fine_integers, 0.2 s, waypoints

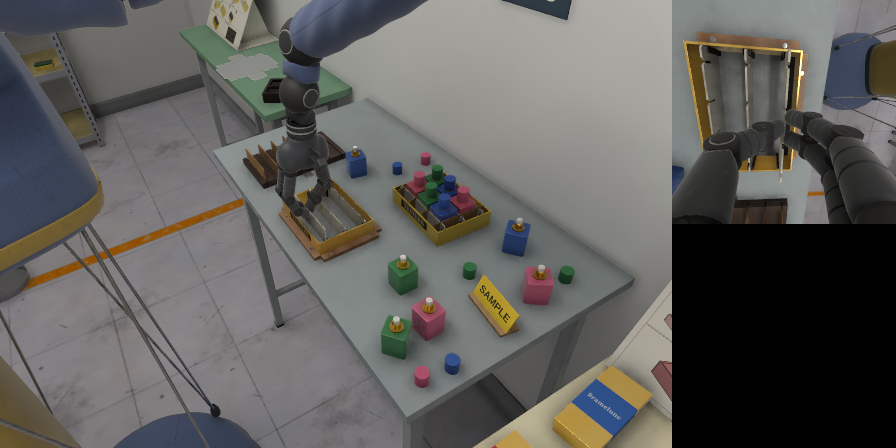R 558 -63 75, -8 2 -100, -96 27 8, 0, tips 0 -10 176, 15 9 177, -15 9 178. Base. Camera 38 -762 748, 50 58 -65, 71 -70 -8
55817,-6323,7516,18625,-24624,-1033,0,0,-974,17584,1517,931,17742,-1517,934,17752,0,0,0

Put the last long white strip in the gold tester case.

55815,-6369,6930,18622,-24627,-1015,17,0,718,16760,1517,-397,17186,-1517,-462,17150,-2,0,1
